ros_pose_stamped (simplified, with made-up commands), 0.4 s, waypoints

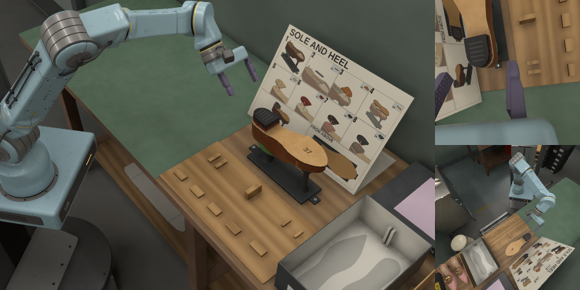R 622 148 246, 53 -41 -74, -64 -77 -3, 72. Base. Camera 752 -812 1073, -12 67 -73, 98 17 0
pose: {position: {x: 0.6215, y: 0.1477, z: 0.2463}, orientation: {x: 0.875, y: -0.325, z: 0.343, w: 0.109}}
gripper: {position: 0.0717}
base: {forward: 0.0000, left: 0.0000, turn_left: 0.000}

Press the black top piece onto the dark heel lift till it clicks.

finished: true
